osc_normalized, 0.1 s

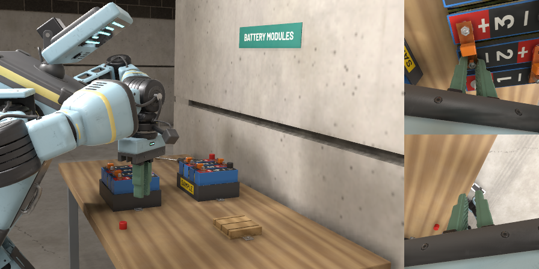R 368 -386 198, -1 0 -100, -57 -82 0, 13. L 370 197 120, 0 0 -100, -100 9 0, 14. Base. Camera 366 -1360 495, 13 98 -17, 99 -13 3

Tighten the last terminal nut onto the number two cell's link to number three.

[0.000, 0.000, 0.000, 0.000, 0.000, 0.000, 0.76, -0.001, 0.000, -0.002, 0.000, 0.000, 0.006, 0.74, 0.000, 0.000, 0.000]
